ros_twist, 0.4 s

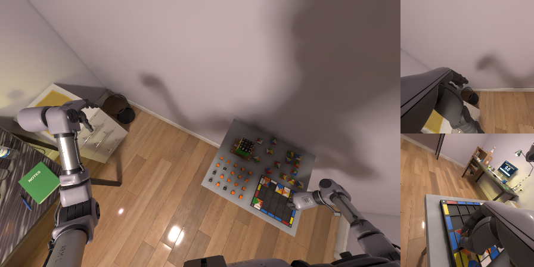R 90 -500 30, -2 1 -100, -15 99 2, 8, tips 15 34 124, 21 59 126, 5 55 125, -12 43 56, -28 40 51. L 593 424 338, 0 0 -100, -100 0 0, 96, tips 15 12 123, 26 -105 124, 5 -106 125, -16 -106 122, -40 -102 103. Base. Camera 215 -8 946, 36 -5 -93, -14 -99 0

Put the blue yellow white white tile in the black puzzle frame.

right_twist: {linear: {x: 0.006, y: -0.006, z: 0.040}, angular: {x: 0.00, y: 0.00, z: -0.08}}
right_gripper: {position: 0.026}
right_thumb: {thumb_x: 0.000, thumb_y: -0.018, thumb_z: 0.000}
right_index: {index_x: 0.003, index_y: 0.016, index_z: 0.000}
right_middle: {middle_x: 0.000, middle_y: 0.022, middle_z: 0.000}
right_ring: {ring_x: 0.000, ring_y: -0.007, ring_z: 0.020}
right_little: {little_x: 0.000, little_y: -0.004, little_z: 0.015}
left_twist: {linear: {x: 0.000, y: 0.000, z: 0.000}, angular: {x: 0.00, y: 0.00, z: 0.00}}
left_gripper: {position: 0.096}
left_thumb: {thumb_x: 0.000, thumb_y: 0.000, thumb_z: 0.000}
left_index: {index_x: 0.000, index_y: 0.000, index_z: 0.000}
left_middle: {middle_x: 0.000, middle_y: 0.000, middle_z: 0.000}
left_ring: {ring_x: 0.000, ring_y: 0.000, ring_z: 0.000}
left_little: {little_x: 0.000, little_y: 0.000, little_z: 0.000}
cmd_vel: {linear: {x: 0.000, y: 0.000}, angular: {z: 0.000}}
